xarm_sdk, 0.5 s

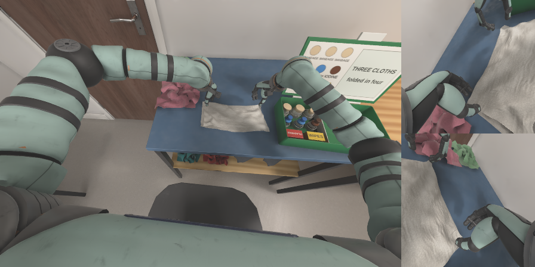R 564 -199 878, -15 -6 -99, 90 41 -16, 29, tips 13 19 104, 17 60 105, 3 60 105. L 543 15 878, -15 6 -99, -91 38 16, 29, tips 13 -19 104, 17 -60 105, 3 -61 105. Base. Head 6 54. Camera 134 7 1341, 46 6 -88, 10 -99 -1
right.set_servo_cartesian([563.8, -199.1, 878.4, -170.8, -0.5, 114.8])
right.set_gripper_position(307)
right.move_thumb(12.8, 18.5, 104.3)
right.move_index(17.4, 60.3, 105.4)
right.move_middle(3.3, 60.2, 105.3)
left.set_servo_cartesian([542.9, 15.2, 877.9, 170.7, -0.1, -112.6])
left.set_gripper_position(308)
left.move_thumb(12.6, -18.7, 104.4)
left.move_index(17.5, -60.3, 105.3)
left.move_middle(3.2, -60.6, 105.3)
base.move(0.0, 0.0, 0.0)
head.move(5.8, 54.4)

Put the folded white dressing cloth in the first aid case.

right.set_servo_cartesian([559.9, -177.9, 882.3, -173.2, -0.3, 132.8])
right.set_gripper_position(414)
right.move_thumb(12.7, 13.9, 104.3)
right.move_index(17.4, 66.0, 105.4)
right.move_middle(3.3, 65.9, 105.3)
left.set_servo_cartesian([513.4, -6.1, 883.5, 173.1, -0.1, -130.2])
left.set_gripper_position(413)
left.move_thumb(12.6, -13.1, 104.4)
left.move_index(17.5, -65.8, 105.3)
left.move_middle(3.2, -65.0, 105.3)
base.move(0.0, 0.1, 0.0)
